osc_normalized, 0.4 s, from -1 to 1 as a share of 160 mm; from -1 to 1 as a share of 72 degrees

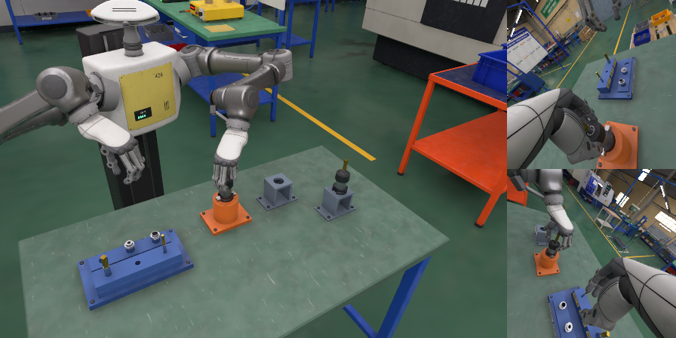R 547 -350 253, 0 0 -100, 92 39 0, 30, tips 15 28 134, 25 74 135, 7 74 135, -11 74 131. L 639 -107 148, 0 1 -100, -46 89 1, 34, tips 14 -24 134, 26 -74 135, 7 -76 135, -10 -43 65. Base. Camera 1235 -666 774, -54 61 -58, 73 68 4

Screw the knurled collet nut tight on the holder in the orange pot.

[0.000, 0.000, 0.000, 0.000, 0.000, 0.000, 0.42, 0.000, 0.000, 0.000, 0.000, 0.000, 0.000, 0.000, 0.000, 0.000, 0.000, 0.000, 0.000, 0.008, -0.003, -0.003, -0.001, -0.001, -0.623, 0.62, 0.000, 0.000, 0.000, 0.000, 0.000, 0.000, 0.000, 0.000, 0.000, -0.006, -0.011, -0.017, 0.000, 0.000, 0.000]
